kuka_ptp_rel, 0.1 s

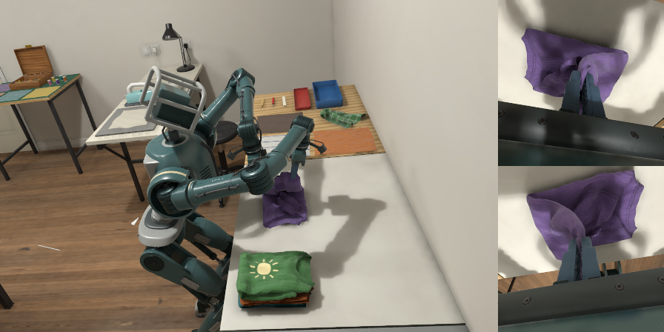R joints 104 13 -90 74 -64 104 -117, 454 -25 143, -25 0 -97, 2 -100 0, 5. L joints 133 9 -106 110 123 -71 92, 330 -29 141, 10 -1 -99, -3 100 -1, 6. Torso joints 253. Base. Camera 464 -1273 950, -12 85 -51, 99 5 -14

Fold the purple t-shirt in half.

R: PTP_REL {A1 -0.19, A2 0.35, A3 -0.09, A4 0.29, A5 -0.17, A6 -0.14, A7 -0.14}
R: GRIP(0.0)
L: PTP_REL {A1 -0.23, A2 -0.43, A3 -0.11, A4 -0.26, A5 -0.18, A6 0.21, A7 0.14}
L: GRIP(6.9)
